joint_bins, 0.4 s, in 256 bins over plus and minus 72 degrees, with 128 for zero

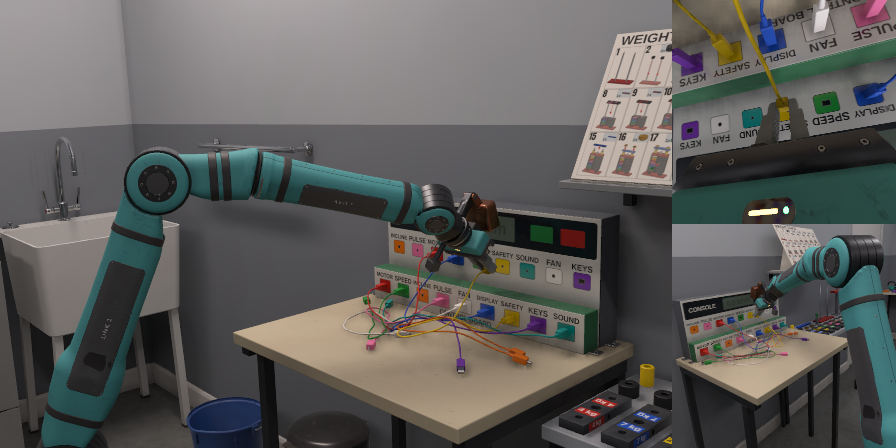R joints 12 17 87 36 36 -50, 967 -117 146, 71 20 -67, -27 96 0, 15. Camera 67 -1405 531, 38 91 -18, 92 -39 -4

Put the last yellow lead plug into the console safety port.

128 129 127 128 129 128 0
